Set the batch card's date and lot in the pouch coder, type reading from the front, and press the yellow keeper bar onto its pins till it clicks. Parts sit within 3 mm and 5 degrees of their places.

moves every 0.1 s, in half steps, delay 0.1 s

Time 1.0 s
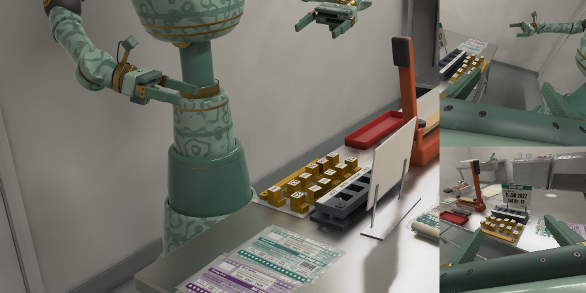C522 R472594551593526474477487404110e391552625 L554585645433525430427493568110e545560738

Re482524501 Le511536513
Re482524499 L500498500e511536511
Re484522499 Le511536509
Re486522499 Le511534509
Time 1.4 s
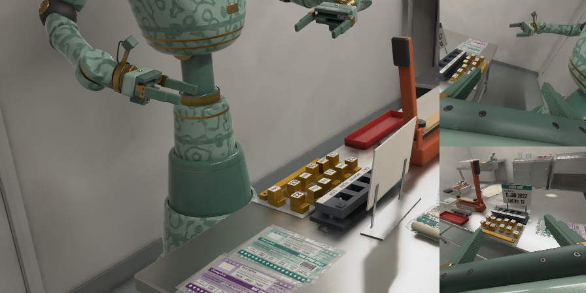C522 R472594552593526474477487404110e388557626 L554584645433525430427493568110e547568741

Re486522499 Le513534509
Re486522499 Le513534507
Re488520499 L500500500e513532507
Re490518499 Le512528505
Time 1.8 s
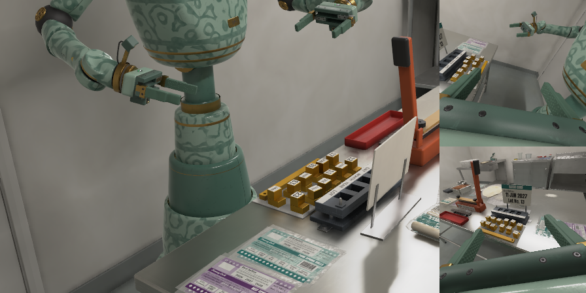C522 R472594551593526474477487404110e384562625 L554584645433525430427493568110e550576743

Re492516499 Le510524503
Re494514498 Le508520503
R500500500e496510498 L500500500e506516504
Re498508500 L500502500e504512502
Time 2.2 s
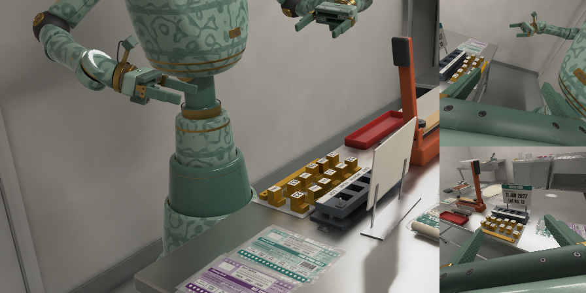C522 R472594551593526474477487404110e382565625 L554584645433525430427493568110e552581744

R500502502 Le502506502
hold
R500500500
R500500500
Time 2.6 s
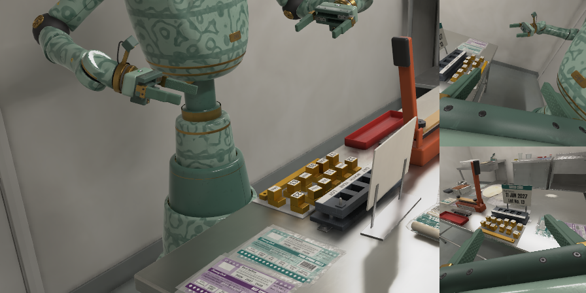C522 R472594552593526474477487404110e382566625 L554584645433524430427493568110e553583744

hold
hold
hold
B504500499
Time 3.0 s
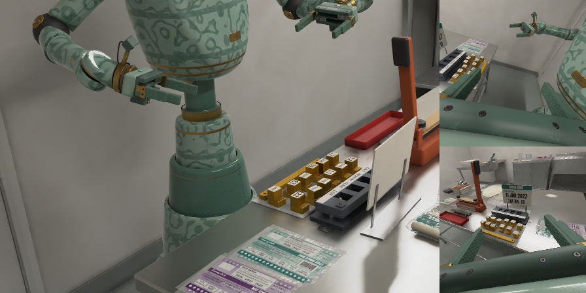C522 R472594552593526474477487404110e382566625 L554585645433524430427493568110e553583744

B510500497
B516500494
B522500493
B527500492
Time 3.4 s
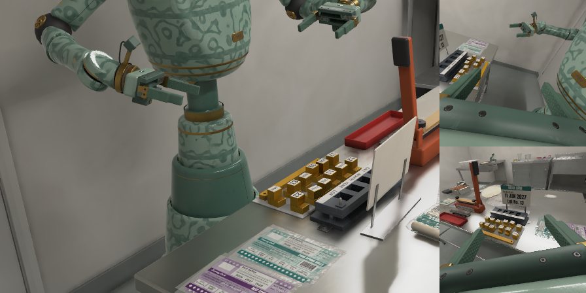C522 R474594550593526473476487404110e384566624 L557584642432524431428493569110e557583741

B530500490
B532499489
B533499489
B534500489
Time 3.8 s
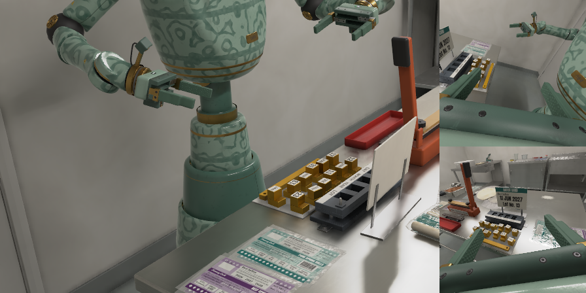C522 R481594543592526471474487405110e393566619 L566585633430524433430493571110e569583732

B533500490
B531500490
B527500491
B523500493
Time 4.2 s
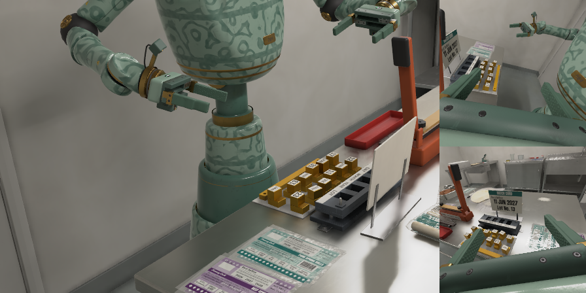C522 R489594534591526468471487405110e403566614 L577585622428524435432493573110e582583721

B518500495
B512500496
B506500498
hold
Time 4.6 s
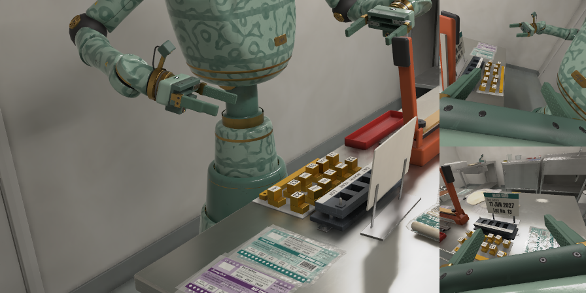C522 R493594530591526466469487406110e409566611 L583585615427524437433493574110e590583714

hold
hold
hold
hold
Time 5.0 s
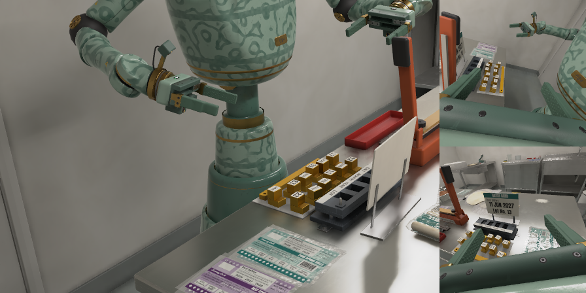C522 R493594530591526466469487406110e409566610 L582585615427524437433493574110e590583714

R504498500
R516496499500500496500e499500490
R534492499499500490500e500500480
R554488498499502488500e502502470
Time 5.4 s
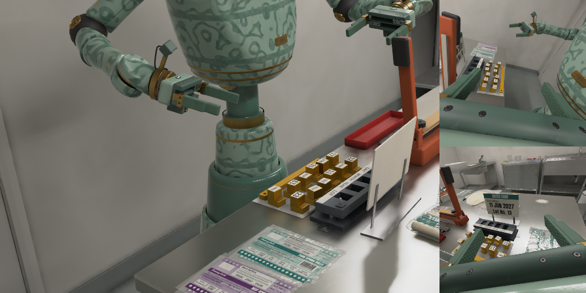C522 R494594530591525466469487406110e409566609 L583585615427524437433493574110e590583714

R568488500501504486500e501500458
R577496504505506486500e502498448
R575508510511510491500e503494442
R570524516516512499500e505490437
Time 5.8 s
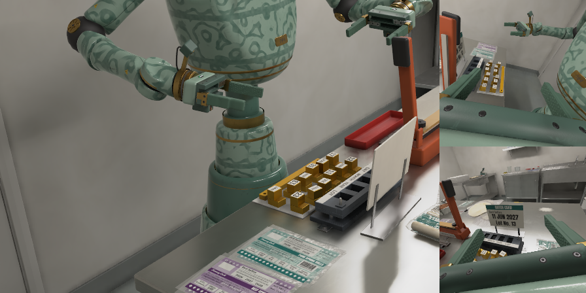C522 R508592529592516464465491407110e410566600 L583585615427524437433493574110e590583714

R560546527521512508500
R543566537524512518500e509484433
R524582546524510528500e509480435
R502592554523506538500e509478439
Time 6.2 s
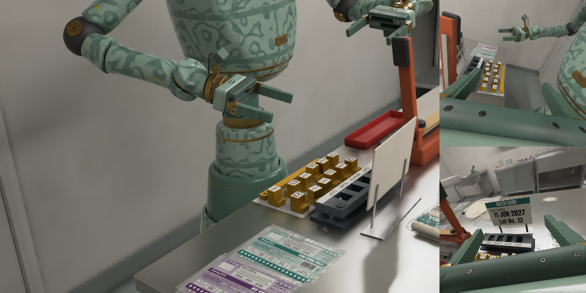C522 R521601535587526459456503410110e411564587 L583585615427524437433493574110e590583714

R482590556520504543500e508476445
R470578553515502541500e508476451
R467564543513498537500e507478459
R471546532510498529500e508484471
